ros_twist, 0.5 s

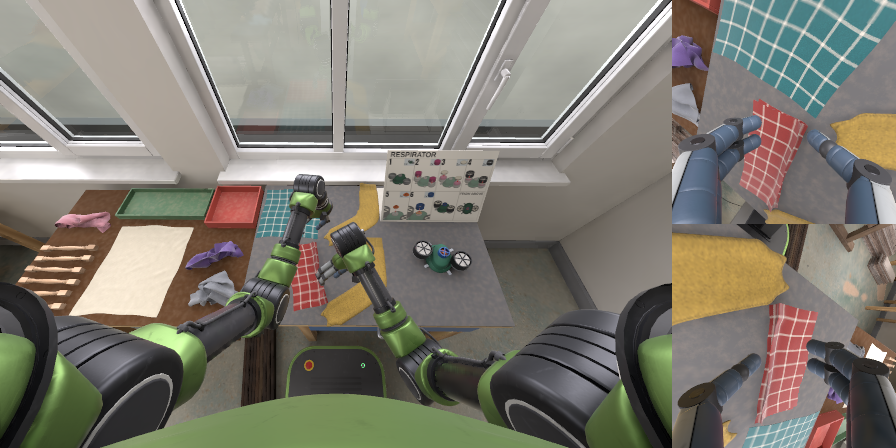R 387 22 858, -21 47 -85, -42 74 52, 49, tips 0 -34 146, 12 33 147, -12 33 147. L 582 99 858, -11 36 -93, 35 -86 -37, 49, tips 0 34 145, 12 -33 147, -12 -32 147. Base. Head 0 57. Camera 103 0 1633, 54 0 -84, 0 -100 0

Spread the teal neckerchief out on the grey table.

right_twist: {linear: {x: 0.147, y: 0.019, z: 0.015}, angular: {x: -0.16, y: -0.22, z: 0.51}}
right_gripper: {position: 0.051}
right_thumb: {thumb_x: 0.000, thumb_y: 0.000, thumb_z: 0.000}
right_index: {index_x: 0.000, index_y: 0.000, index_z: 0.000}
right_middle: {middle_x: 0.000, middle_y: 0.000, middle_z: 0.000}
left_twist: {linear: {x: 0.084, y: 0.122, z: 0.013}, angular: {x: -0.13, y: -0.15, z: 0.57}}
left_gripper: {position: 0.050}
left_thumb: {thumb_x: 0.000, thumb_y: 0.000, thumb_z: 0.000}
left_index: {index_x: 0.000, index_y: 0.000, index_z: 0.000}
left_middle: {middle_x: 0.000, middle_y: 0.000, middle_z: 0.000}
cmd_vel: {linear: {x: 0.000, y: 0.000}, angular: {z: 0.000}}
head: {pan: 0.00, tilt: 0.00}
